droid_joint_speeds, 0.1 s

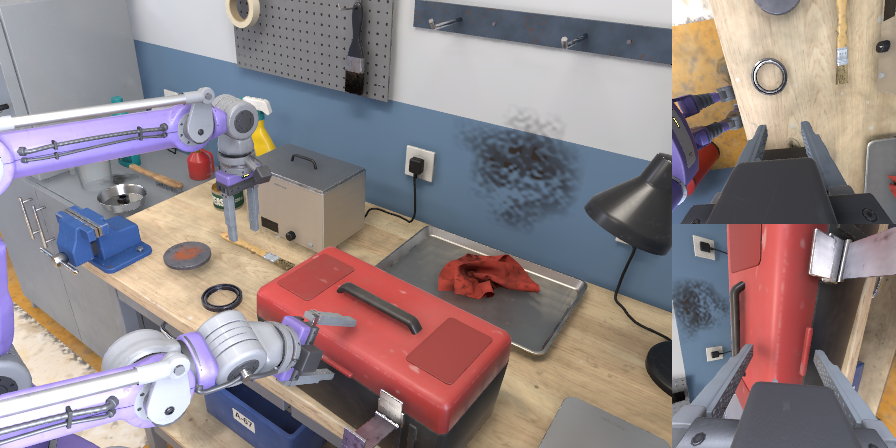R joints 15 -48 99 20 30 68, 325 -229 162, 82 -5 -57, -57 4 -82, 80. L joints -9 7 88 -1 83 95, 447 107 193, 0 0 -100, 100 -6 0, 44. Torso joints 302. Camera -179 -621 767, 68 53 -51, 62 -79 0

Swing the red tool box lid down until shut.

[0.00, -0.06, -0.74, -0.30, 0.38, 0.25, 0.00, 0.00, 0.02, 0.00, 0.00, 0.01, 0.00, 0.45, 0.000]
